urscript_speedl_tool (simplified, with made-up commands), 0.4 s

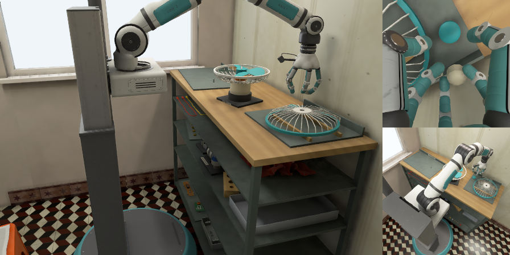R 457 358 1228, 0 100 0, 95 0 30, 59, tips 0 -45 147, 54 -18 147, 22 26 148, -22 25 148, -10 -3 147. Base. Camera 1359, 0 40 92, 100 0 0

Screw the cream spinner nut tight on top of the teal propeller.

speedl(in_tool([0.063, -0.040, -0.145, 0.01, -0.02, -1.03]), a=5)
rq_move(185)
set_thumb([0.000, 0.000, 0.000])
set_index([0.000, 0.000, 0.000])
set_middle([0.000, 0.000, 0.000])
set_ring([0.000, 0.000, 0.000])
set_little([0.000, 0.000, 0.000])
set_base([0.000, 0.000, 0.000])
